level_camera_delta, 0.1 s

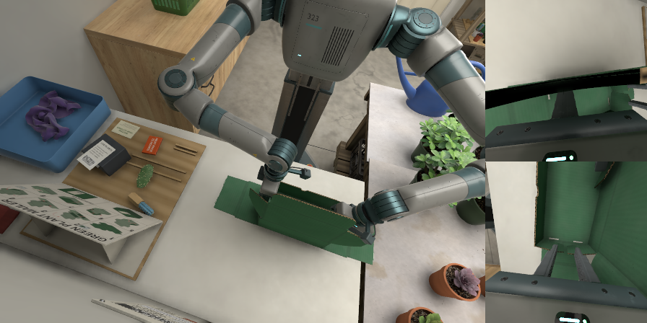R 125 785 347, -1 100 -1, -34 -1 -94, 44. L 302 823 232, -47 88 -5, -85 -44 29, 0. Base. Camera 875, 5 85 53, 100 -5 0

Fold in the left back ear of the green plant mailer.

R500508500500500499501 L503495496499499500500 B500500500
